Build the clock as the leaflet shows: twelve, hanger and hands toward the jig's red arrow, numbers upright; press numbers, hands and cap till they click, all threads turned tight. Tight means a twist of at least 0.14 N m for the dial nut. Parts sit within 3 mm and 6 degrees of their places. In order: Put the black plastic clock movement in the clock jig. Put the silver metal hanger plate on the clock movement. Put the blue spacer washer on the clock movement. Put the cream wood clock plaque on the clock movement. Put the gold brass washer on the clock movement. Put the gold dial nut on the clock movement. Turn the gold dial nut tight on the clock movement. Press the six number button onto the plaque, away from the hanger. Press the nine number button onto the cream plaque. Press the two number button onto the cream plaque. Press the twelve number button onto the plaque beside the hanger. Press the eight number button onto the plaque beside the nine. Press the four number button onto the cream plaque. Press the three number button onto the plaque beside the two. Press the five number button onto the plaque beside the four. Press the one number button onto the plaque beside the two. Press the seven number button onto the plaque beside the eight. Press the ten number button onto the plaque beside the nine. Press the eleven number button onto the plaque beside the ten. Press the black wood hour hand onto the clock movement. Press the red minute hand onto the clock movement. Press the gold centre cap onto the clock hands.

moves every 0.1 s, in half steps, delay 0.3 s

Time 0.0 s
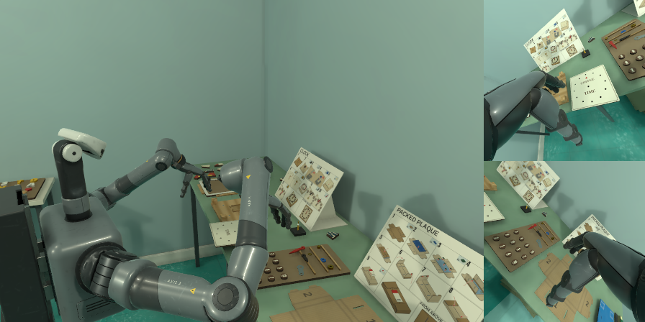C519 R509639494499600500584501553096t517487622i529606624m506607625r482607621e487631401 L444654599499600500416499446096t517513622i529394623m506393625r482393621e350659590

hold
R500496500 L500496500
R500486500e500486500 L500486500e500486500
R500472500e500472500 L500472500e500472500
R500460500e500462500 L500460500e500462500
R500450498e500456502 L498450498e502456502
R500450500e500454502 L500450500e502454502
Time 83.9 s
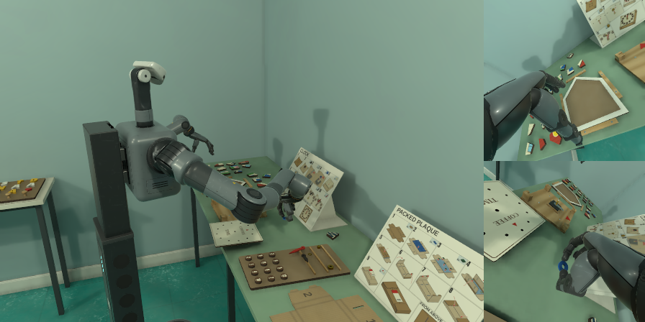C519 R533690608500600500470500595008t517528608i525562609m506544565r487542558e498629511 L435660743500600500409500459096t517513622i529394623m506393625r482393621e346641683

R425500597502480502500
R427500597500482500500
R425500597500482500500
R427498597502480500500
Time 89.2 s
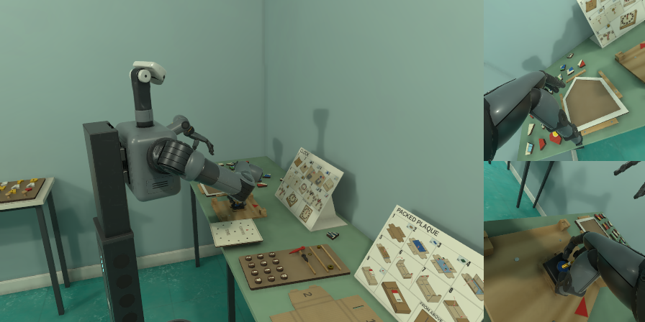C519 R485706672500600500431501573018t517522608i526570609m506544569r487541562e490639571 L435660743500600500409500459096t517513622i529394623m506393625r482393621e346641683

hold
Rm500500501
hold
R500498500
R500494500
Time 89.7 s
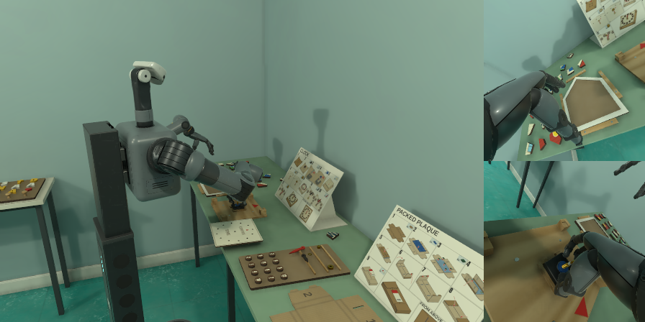C519 R485705672500600500431500573020t517521608i526572609m506544575r487540566e490639571 L435660743500600500409500459096t517513622i529394623m506393625r482393621e346641683

R500488498
R500478498
R500468500
R500458500
R500452500
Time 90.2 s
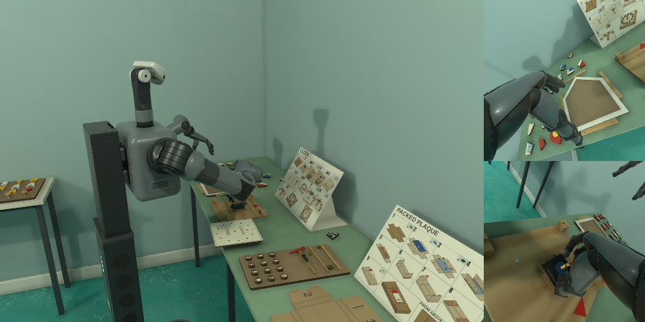C519 R485703672501600500431501573020t517521608i526572609m506544575r487540566e491638570 L435660743500600500409500459096t517513622i529394623m506393625r482393621e346641683

R500450500
R500450500
R500458500
R500470498
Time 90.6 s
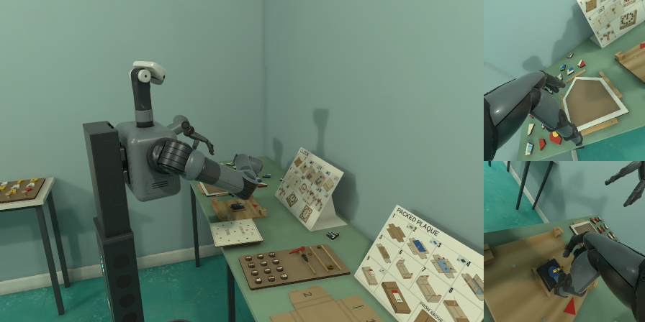C519 R485693672501600500431501573020t517521608i526572609m506544575r487540566e494635568 L435660743500600500409500459096t517513622i529394623m506393625r482393621e346641683

R500484500
R500494500
hold
hold
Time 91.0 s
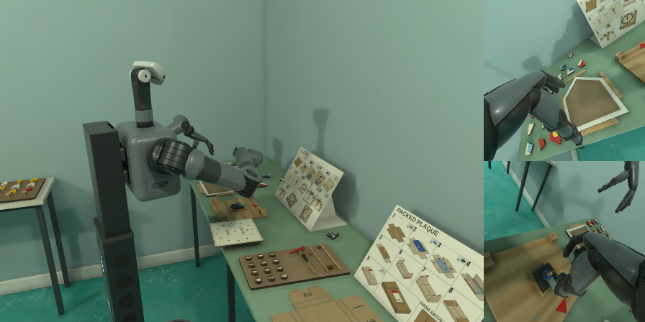C519 R485686672501600500431501573020t517521608i526572609m506544575r487540566e496633568 L435660743500600500409500459096t517513622i529394623m506393625r482393621e346641683

B500500499
B497500490
B491500472
L502498498 B486501453
R501498494 L501496494 B482501441
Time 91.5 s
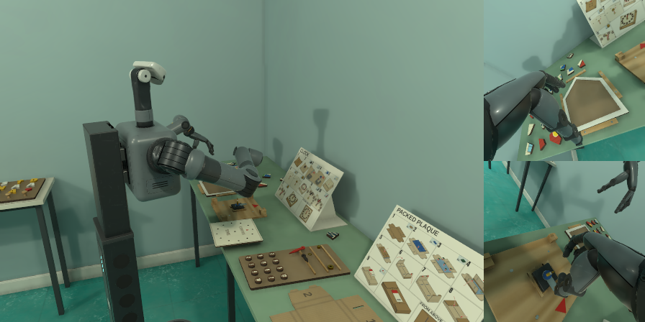C519 R485686671500600500432501573020t517521608i526572609m506544575r487540566e495633567 L436660743500600500409500459096t517513622i529394623m506393625r482393621e347641683

L503496494 B481501439
B482501443
B485501454
R498500502 L499502504 B491500471
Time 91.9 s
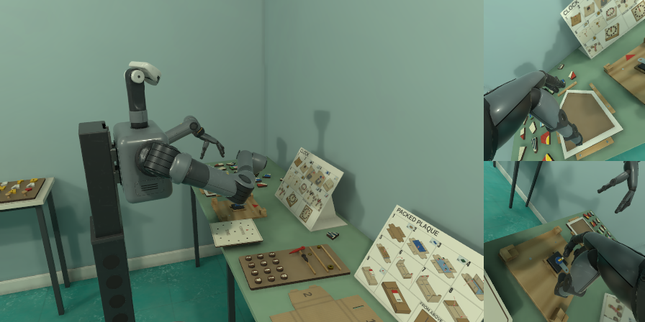C519 R493686651500600500444501583020t517521608i526572609m506544575r487540566e486633548 L456660730500600500403500474096t517513622i529394623m506393625r482393621e358641686

R498500502
R501502504 L499502504
L499502504
B498500503
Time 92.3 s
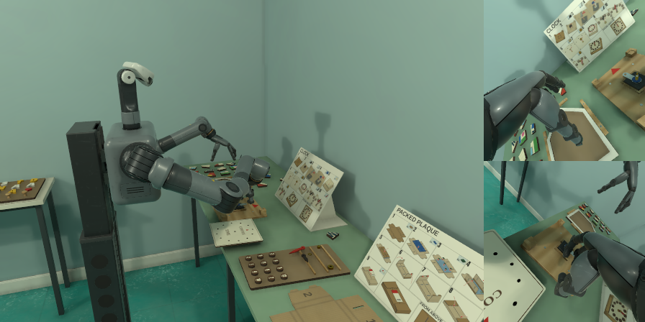C519 R495686639501600500453500588020t517521608i526572609m506544575r487540566e479633536 L466659721500600500401500484096t517513622i529394623m506393625r482393621e365641687

B488500508
B475500515
B467500520
B471500519
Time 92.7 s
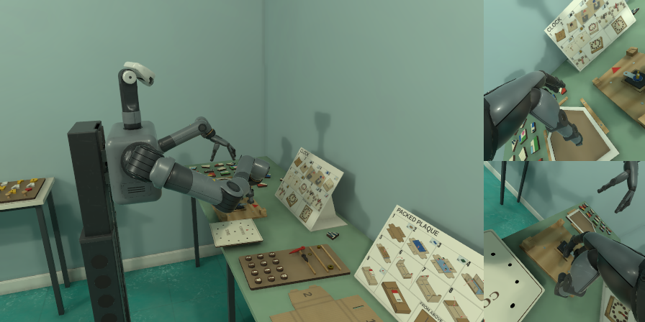C519 R494687641500600499451500587020t517521608i526572609m506544575r487540566e477633538 L463660723499600500402499483096t517513622i529394623m506393625r482393621e362641686

R496496501 B483500512
hold
hold
hold
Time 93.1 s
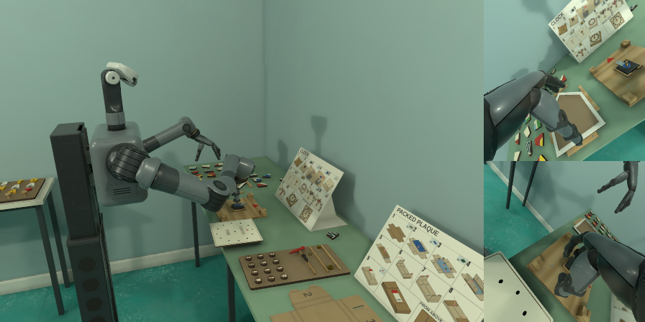C519 R476685643501600500447501585020t517521608i526572609m506544575r487540566e468633540 L441659723501600500403501477096t517513622i529394623m506393625r482393621e344641682

hold
hold
hold
hold
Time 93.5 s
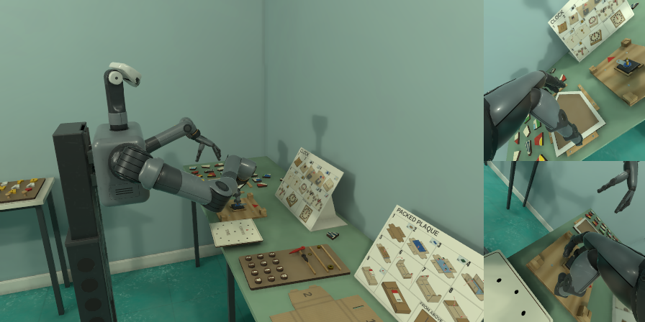C519 R479686643500600500447500585020t517521608i526572609m506544575r487540566e468633539 L445660723499600500402499478096t517513622i529394623m506393625r482393621e345641682

hold
hold
hold
Rt500499502i500502504m500500502r500500501
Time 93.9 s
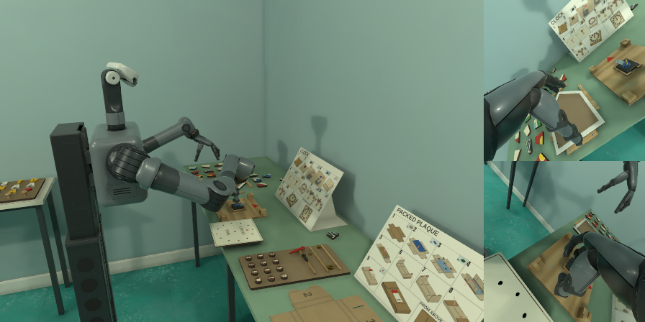C519 R479686643500600500447501585020t517521608i526572609m506544575r487540566e468633539 L444660723500600500402500478096t517513622i529394623m506393625r482393621e345641682

Rt500492510i501512512m500503517r500499510
Rt499479515i502524515m500523540r500505532
Rt500472512i502526510m500545544r498536552
Rt500475504i502521502m500554531r495562543
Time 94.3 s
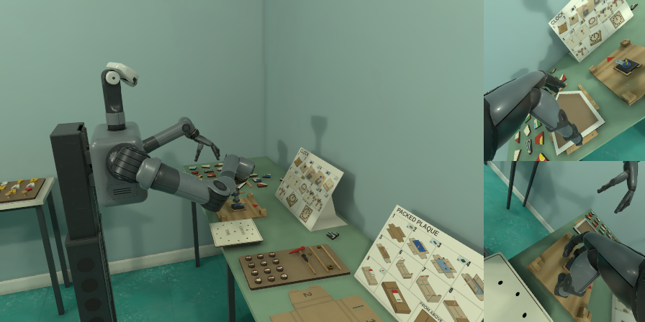C519 R478686643500600500447501585024t517519611i526576615m506543580r487540569e468633539 L444660723500600500402500478096t517513622i529394623m506393625r482393621e345641682

Ri501510499m500542511r495561521
Ri500505499m500523501r497531502
Rt500497500m500510499r499513498
hold
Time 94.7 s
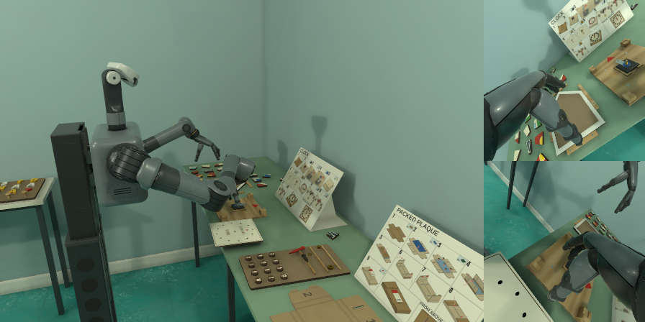C519 R479686643500600500447501585094t517490622i529605624m506597625r483594623e468633539 L444660723500600500402500478096t517513622i529394623m506393625r482393621e345641682

hold
Rr500502500
Rt500509502i500498501m500497500r500498500 L500500498t500498501i500502501m500502500r500502500
R501494496498506500500t500514502i499492501m500492500r501492500 L505502489498496502500t500493502i499507501m500508500r501508500
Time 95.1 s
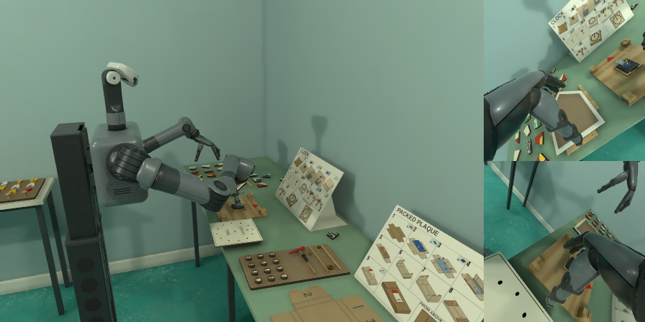C519 R479686643500600500447501585096t517487622i529606623m506607624r482607621e468633539 L444660723500600500402500478096t517513622i529394623m506393625r482393621e345641682

R503488490496516503500t500517501i499489501m500488500r501488500 L509506479497490505500t500489501i499511501m500512500r501512500
R505490479493534505500t500513500i499489500m500488500r501489500 L517508463495482507500t500489501i499512500m500512500r501512500
R508496469489550506500t500511500i499488500m500488500r501489500 L525512448491476509500t500488500i499511500m500512500r501512500
R507500461487560506500t500512500i499487500m500488500r501489500 L528514440489472512500t500489500i499512500m500512500r501512500
R508500458485564508500t500515500i499487500m500488500r501489500 L530516437489470512500t500488500i499512500m500512500r501512500
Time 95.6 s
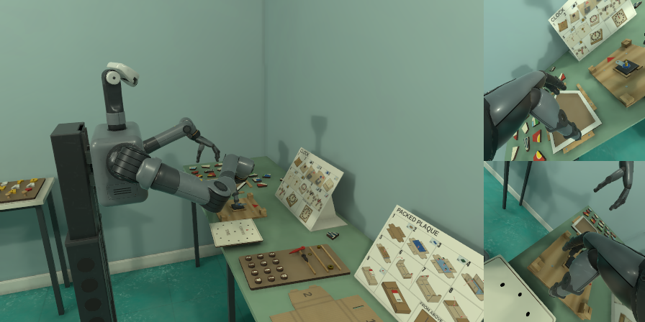C519 R479684641498600496459503591074t517504624i528595625m506595624r483595621e469633536 L446661719497600497404496471081t517502624i528406625m506404625r483405621e346642682

R508502458485566508500t500513500i499488500m500488500r501488500 L530516437489470512500t500488500i499512500m500512500r501512500
R511500460485566508500t500510500i499488500m500488500r501488500 L530516437489470512500t500489500i499512500m500512500r501512500
R510500458485566508500t500503500i499489500m500488500r501488500 L530516437489472512500t500490500i499512500m500512500r501512500
R510500458485566508500t500501500i500495500m500495500r500495500 L530518437488472512500t500491500i500505500m500505500r500505500
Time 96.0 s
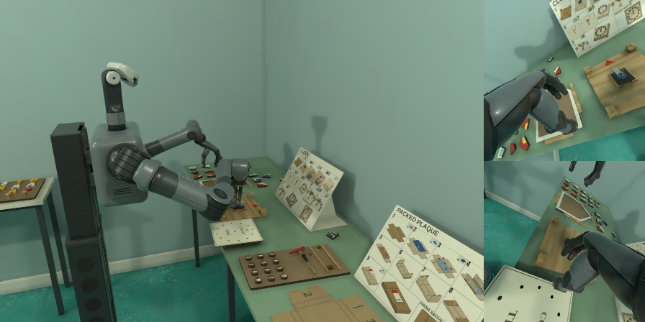C519 R481684632490599488505513599044t517519624i527579625m506580625r484582621e468636526 L452664705490599488414485451053t517489624i527420625m506419625r484419621e352644683

R508502458485566508500t500502500i500496500m500495500r500494500 L530518437488470512500t500492500i500504500m500505500r500505500
R510502458483566508500i500499500m500500499 L528516438489470512500t500495499i500505499m500503499
R510502456483566508500t500501500m500499500r500498500 L528516438489470512500t499500500i500502500m500502500r500502500
R510500456485566508500t500502500i500499500m500499500r500499500e495506491 L530518437488470512500t500497499i500502499
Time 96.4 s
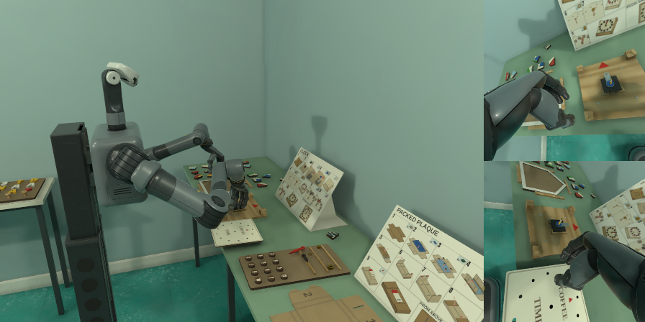C519 R482684623477596486550525583030t517523624i526570625m506570625r485571621e466640520 L458668691485596477429473435031t517477624i526430625m506429625r485429621e363646683

R510500456487564510500t500505499i500496499m500498500 L530518437487472508500t501487497i500506498m500503499e546506494
R510500454491564511500t500501500i500499500m500501500 L527516436487472506500t500498500i500501500m500501500e533492506
R508500454498566514500t500499500m500499500 L526516438484470504500t500494499i500503500m500502499e528486510
R508502453504566516500 L524516438484470502500t499507502i500495502m500499501e525486509
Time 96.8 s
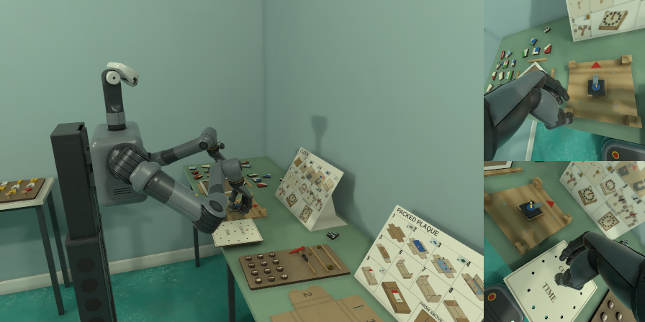C519 R484684613464593490581536546025t517526624i525568624m506569624r486568621e464642517 L464672677484592465448462424023t517472623i525435624m506432624r486432621e374650681

R509502450508566515500 L526518438484470500500e523488509
R509502450510564515500 L526518438482470500500e526498498
R507502451508564515500 L526518438482470502500t500502500i500499500e528512486
R508502453508566515500 L525516436484470500500e528508486
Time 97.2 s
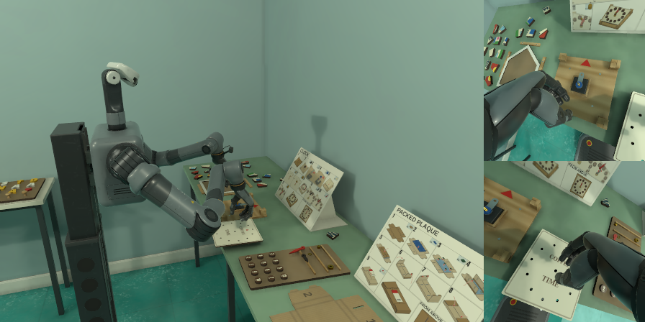C519 R486684604455588513589545503026t517526624i525568625m506568624r486568621e459647510 L470676663492587452467452419024t517472623i525433625m506432625r485432621e380647682

R506502453508566515500 L525518436484470500500e526512482
R503502451508566515500 L524518438484470500500e524522472
R503502451508566515500 L524518438484470502500e523528462
R504502453510564515500 L524518438484470502500e523528460
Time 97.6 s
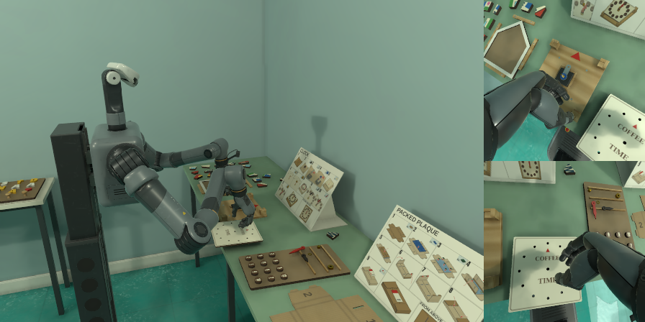C519 R488684594459581541575556465026t517525624i525568625m506568624r486568621e450653503 L476680648504581441486442420026t517474623i525432625m506432625r485432621e386649679

R503504461510564515500 L523520444484472500500
R500508468508564515500 L518524455486474500500
R500516472506550511500 L510532470490484501500
R502526473503532506500 L506538483
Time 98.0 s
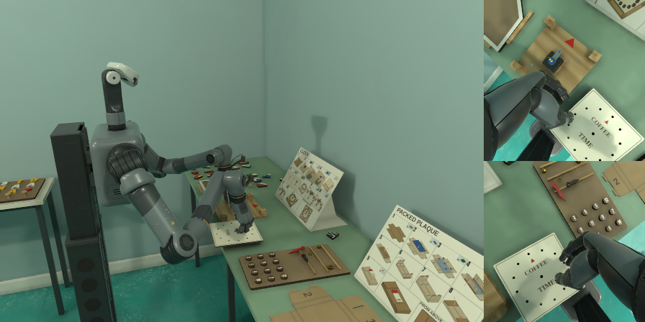C519 R489685585476573564543567439026t517525624i525568625m506568624r486568621e440659498 L482684635517573434504432426026t517474623i525432625m506432625r485432621e390655671

R503534481500516502500 L505534491
R501536490 L502526498
R499524496 L500514500
R500508500500500500500
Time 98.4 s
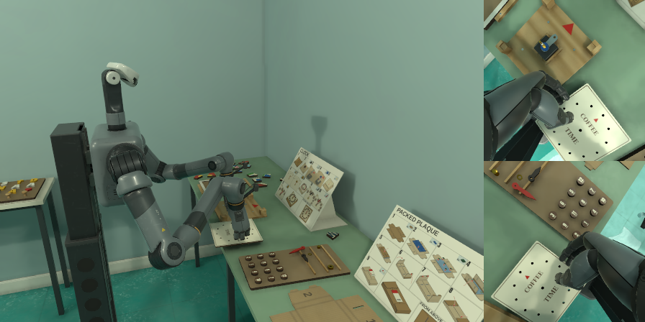C519 R490690580491571570522570432026t517525624i525568625m506568624r486568621e432663497 L484691630521570432510429430026t517474623i525432625m506432625r485432621e391658667

hold
hold
R500510502 L500510502
R501520504 L501520504
R501530504 L501530506502498498500
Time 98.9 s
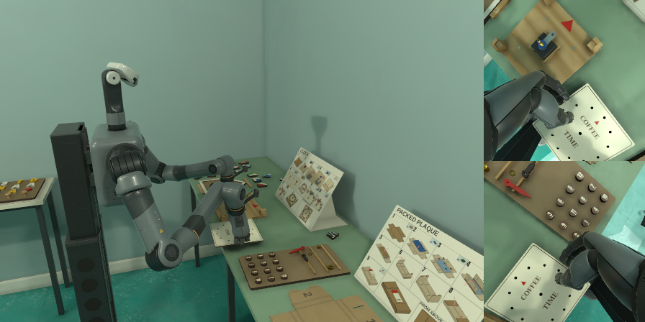C519 R490693580491571570521570432026t517525624i525568625m506568624r486568621e431663497 L484693630521570432510429430026t517474623i525432625m506432625r485432621e390658667

R499534504502500500500 L501534506
R498536502e493500495 L500536500
R499534504 L499536494
R498522512 L500528488
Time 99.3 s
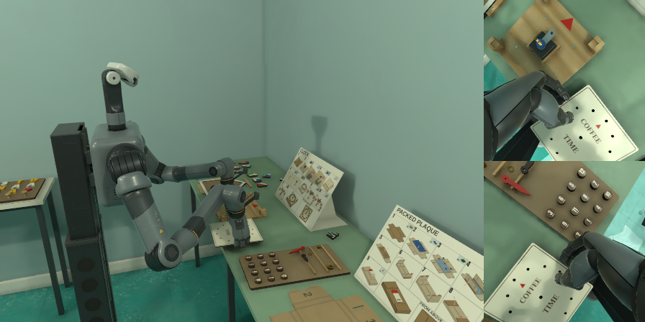C519 R490698580491571570521570432026t517525624i525568625m506568624r486568621e430664497 L484698631522571433509430429026t517474623i525432625m506432625r486432621e389659666

R495508519 L501516480
R495500519 L499506480
R496498513 L498504484
L498502486
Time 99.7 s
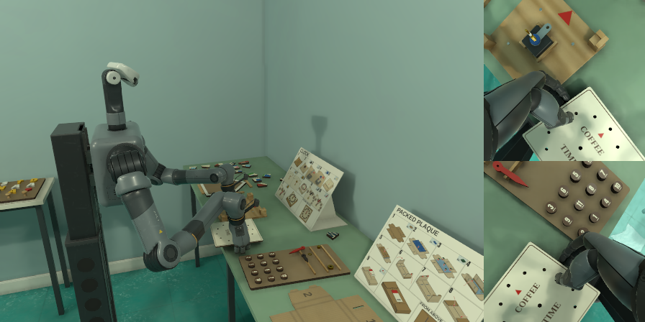C519 R490704582491570571521571433026t517525624i525568625m506568624r486568621e430664498 L485704630522571433509430429026t517474623i525432625m506432625r485431621e389660665

R498498500
L495500495
Lr500501500
hold
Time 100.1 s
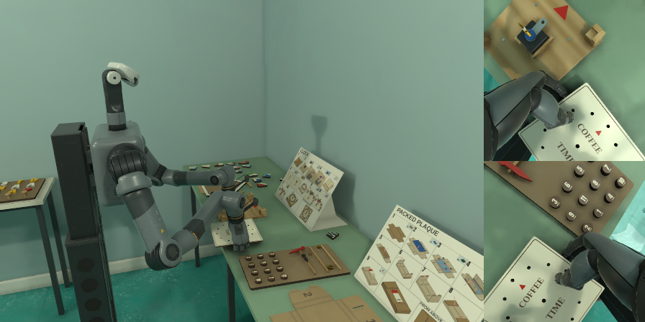C519 R489704585491570571521571433026t517525624i525568625m506568624r486568621e430664499 L486705628522571433509430429026t517474623i525432625m506432625r485431621e390660664

hold
Li500501499r500502500
R496498499i500499500
hold
R498498498 Lr500501499
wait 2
Rt500505500m500496500r501494500 Lt500495500i500503501m500505500r500504500
